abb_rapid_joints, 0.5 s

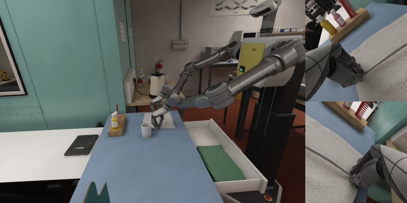R joints 51 45 -78 88 27 -52 77, 711 -212 819, -2 0 -100, 100 0 -2, 0, tips 17 40 135, 25 57 136, 7 57 136, -11 52 132. L joints 62 23 -88 77 28 -61 90, 710 3 819, -2 0 -100, -100 -1 2, 1, tips 17 -40 135, 27 -55 136, 6 -58 136, -11 -52 132. Torso joints 801. Base. Camera 764 966 1381, -2 -93 -36, -100 4 -4
T_ROB_R: MoveAbsJ [50.9,45.0,-78.4,87.9,27.1,-51.8,76.7], vmax, fine, tool0;
T_ROB_R: g_MoveTo 0.2;
T_ROB_R: Set_thumb [16.8,40.4,135.4];
T_ROB_R: Set_index [25.0,56.6,136.4];
T_ROB_R: Set_middle [7.0,57.0,136.2];
T_ROB_R: Set_ring [-11.0,51.7,131.7];
T_ROB_L: MoveAbsJ [61.8,22.7,-88.0,77.5,28.4,-60.8,90.2], vmax, fine, tool0;
T_ROB_L: g_MoveTo 0.9;
T_ROB_L: Set_thumb [16.7,-39.6,134.6];
T_ROB_L: Set_index [27.0,-55.2,135.9];
T_ROB_L: Set_middle [5.9,-58.3,135.7];
T_ROB_L: Set_ring [-11.0,-52.2,131.9];
Set_torso [801.4];
Set_base [0.0,0.0,0.0];

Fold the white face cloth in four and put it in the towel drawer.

T_ROB_R: MoveAbsJ [55.6,51.0,-77.1,98.5,30.2,-58.2,77.8], vmax, fine, tool0;
T_ROB_R: g_MoveTo 0.0;
T_ROB_R: Set_thumb [21.4,78.5,117.7];
T_ROB_R: Set_index [20.1,35.1,126.3];
T_ROB_R: Set_middle [5.9,46.1,130.3];
T_ROB_L: MoveAbsJ [66.3,28.0,-84.9,88.8,30.6,-68.7,90.5], vmax, fine, tool0;
T_ROB_L: g_MoveTo 0.0;
T_ROB_L: Set_thumb [21.0,-75.6,117.3];
T_ROB_L: Set_index [19.7,-35.3,126.2];
T_ROB_L: Set_middle [5.8,-48.1,129.7];
T_ROB_L: Set_ring [-11.0,-51.6,131.7];
Set_base [0.2,-0.2,0.0];
